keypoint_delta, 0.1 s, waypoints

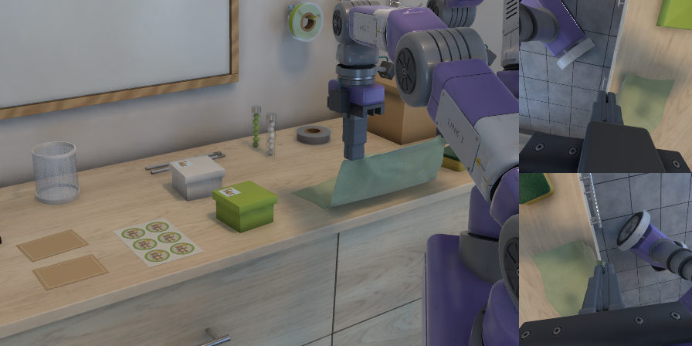R 360 445 1299, 5 99 -9, 54 -10 -84, 2. L 170 444 1176, 3 100 -6, -55 7 83, 2. Camera 581, 0 38 92, 100 -1 0

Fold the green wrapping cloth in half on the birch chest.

R458543563513499483518492477 L484542522478495539473502546
